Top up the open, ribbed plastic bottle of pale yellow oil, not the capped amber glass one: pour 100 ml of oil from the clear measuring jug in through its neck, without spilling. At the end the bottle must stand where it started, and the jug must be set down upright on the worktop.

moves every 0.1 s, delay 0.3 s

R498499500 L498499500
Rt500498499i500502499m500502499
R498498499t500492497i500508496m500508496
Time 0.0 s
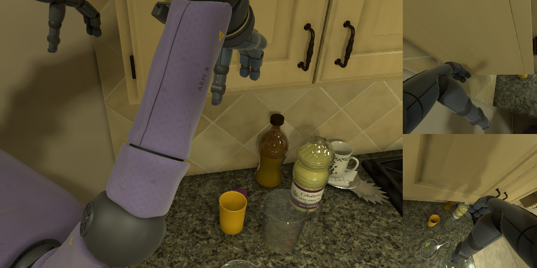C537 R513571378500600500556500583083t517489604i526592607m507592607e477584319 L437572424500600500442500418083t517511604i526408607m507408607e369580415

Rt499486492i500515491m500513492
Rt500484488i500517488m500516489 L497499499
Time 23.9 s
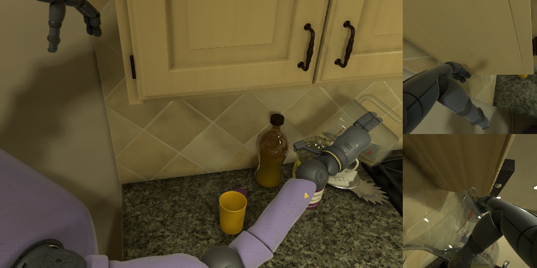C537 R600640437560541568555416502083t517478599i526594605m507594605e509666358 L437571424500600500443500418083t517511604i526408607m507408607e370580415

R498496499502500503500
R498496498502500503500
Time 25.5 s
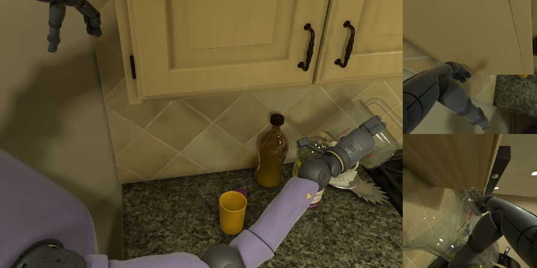C537 R601640436556542571564423496083t517478599i526594605m507594605e510665358 L437571424500600500443500418083t517511604i526408607m507408607e370580415

hold
hold
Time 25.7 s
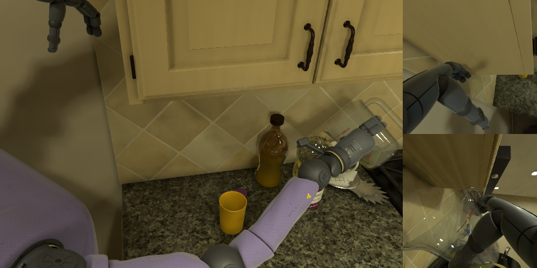C537 R601640436556542571564423496083t517478599i526594605m507594605e510665358 L437571424500600500443500418083t517511604i526408607m507408607e370580415

hold
hold
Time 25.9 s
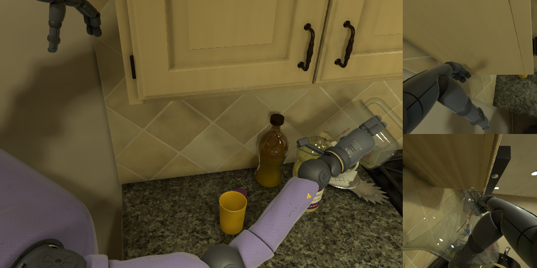C537 R601640436556542571564423496083t517478599i526594605m507594605e510665358 L437571424500600500443500418083t517511604i526408607m507408607e370580415

R498496499
R497495498501500499500
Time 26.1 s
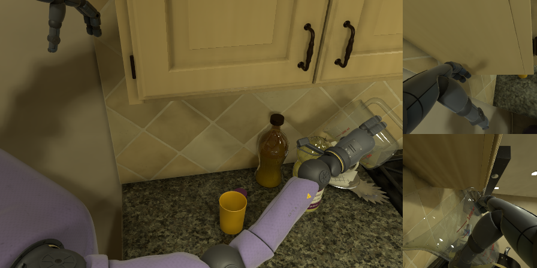C537 R601640436556542571564423496083t517478599i526594605m507594605e510665358 L437571424500600500443500418083t517511604i526408607m507408607e370580415

R495495494502498501500e503497491
R492498490502496504500
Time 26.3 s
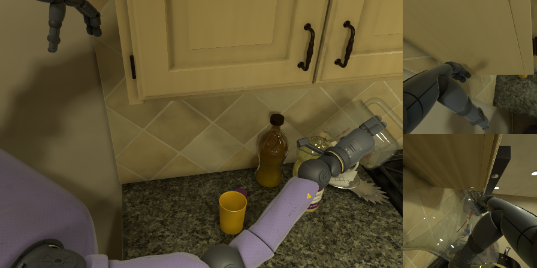C537 R601640436556542571564423496083t517478599i526594605m507594605e510665358 L437571424500600500443500418083t517511604i526408607m507408607e370580415

R488503484502494507500
R483508482503492510500
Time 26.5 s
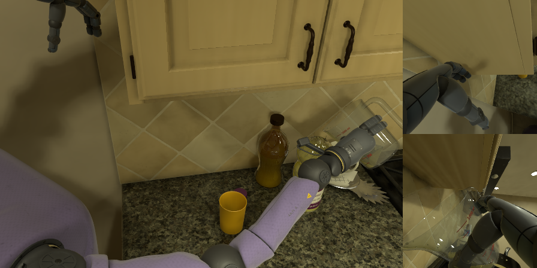C537 R601640436556542572563423496083t517478599i526594605m507594605e510665358 L437571424500600500443500418083t517511604i526408607m507408607e370580415

R480510479503491512500
R479512479502491513500
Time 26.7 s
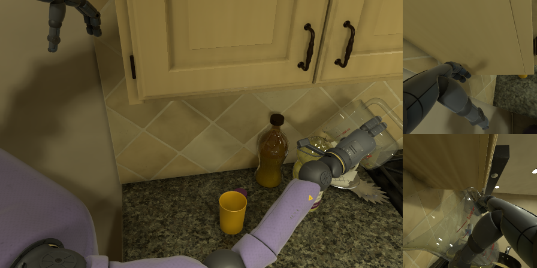C537 R600639434553542574566425496083t517478599i526594605m507594605e511665353 L437571425500600500443500418083t517511604i526408607m507408607e369580415

R479513479502490514500
R479513479503490514500
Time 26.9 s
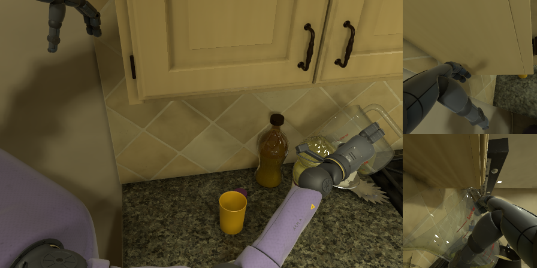C537 R596642430545544578571430499083t517478599i526594605m507594605e512666345 L437571424500600500443500418083t517511604i526408607m507408607e369580415

R480514481503490514500
R479517484503490514500
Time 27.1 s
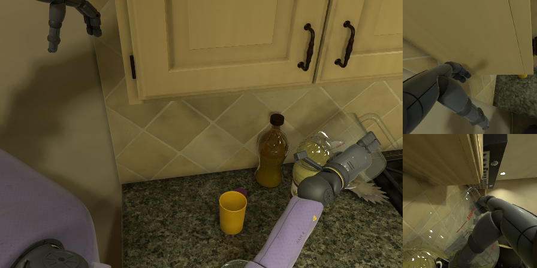C537 R592645426535547581578437503083t517478599i526594605m507594605e512666336 L438571424500600500443500418083t517511604i526408607m507408607e369580415

R479520488503491514500
R479524493503491514500
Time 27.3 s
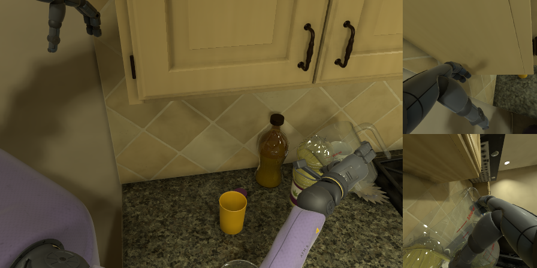C537 R588649421524548584584446507083t516478599i526594605m507594605e512664328 L437571424500600500443500418083t517511604i526408607m507408607e369580415

R479526496503490514500
R479528498503490514500
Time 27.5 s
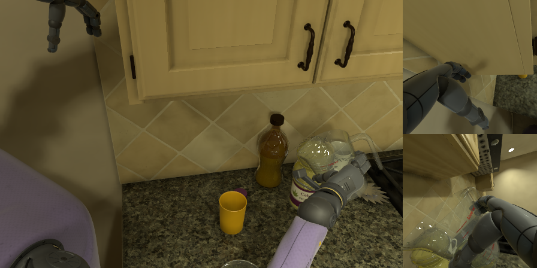C537 R583653418512548587588455513083t516478599i526594605m507594605e511662321 L437571424500600500443500418083t517511604i526408607m507408607e369580415

R478528498503490514500
R478528498503490515500
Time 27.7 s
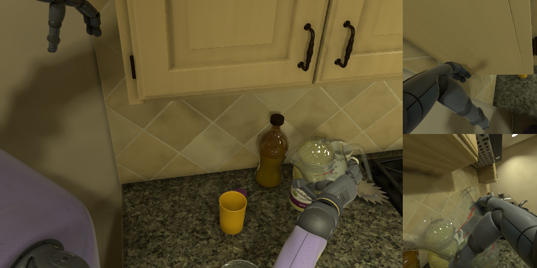C537 R579659416501547588592465518083t516478599i526594605m507594605e510662316 L437571424500600500443500418083t517511604i526408607m507408607e369580415

R478528499503491515500
R479529499503491514500
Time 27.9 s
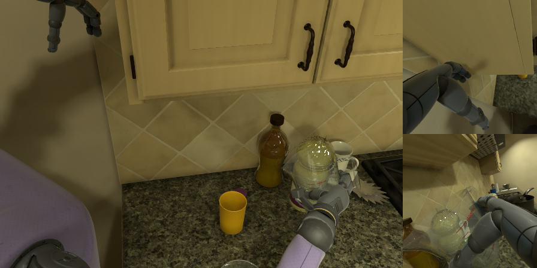C537 R574665416489545589593474525083t516478599i526594605m507594605e509663314 L437571424500600500443500418083t517511604i526408607m507408607e369580415

R481529499503491513500
R484529498502493511500
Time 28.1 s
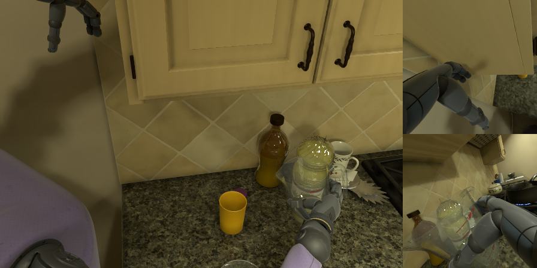C537 R569672415477541588594484531083t516478599i526594605m507594605e508665313 L437571424500600500443500418083t517511604i526408607m507408607e369580415

R488529499501495507500
R493528499501497504500
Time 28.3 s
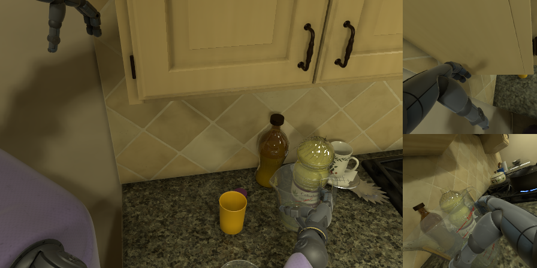C537 R565679415467536587592493538083t516478599i526594605m507594605e507670313 L437571424500600500443500418083t517511604i526408607m507408607e369580415

R496525499
R498521500
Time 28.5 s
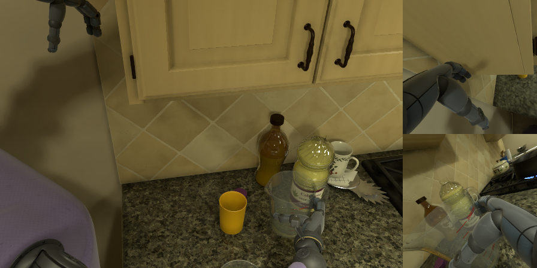C537 R561686415459531586590500543083t516478599i526594605m507594605e506674313 L437571424500600500443500418083t517511604i526408607m507408607e369580415

R498515500
R498509499
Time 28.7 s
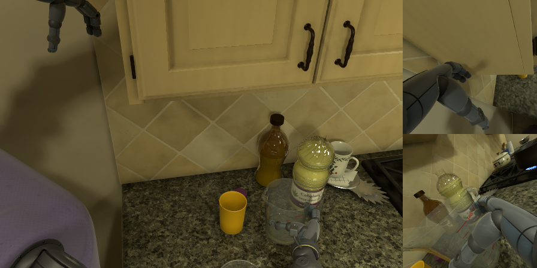C537 R560692415456529585589503545083t516479599i526594605m507594605e504679315 L437571424500600500443500418083t517511604i526408607m507408607e369580415

R498504499e501500503
R499501500e501499503
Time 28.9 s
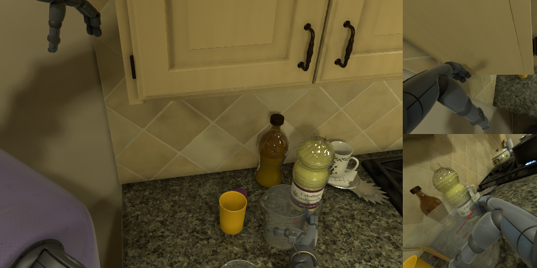C537 R560698415456529585589503545083t516479599i526594605m507594605e503682316 L437571424500600500443500418083t517511604i526408607m507408607e369580415

hold
Rt501515505
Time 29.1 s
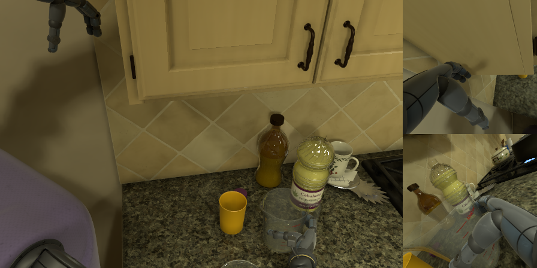C537 R559700415456529585589503545083t516479599i526594605m507594605e502684317 L437571424500600500443500418083t517511604i526408607m507408607e369580415

hold
hold
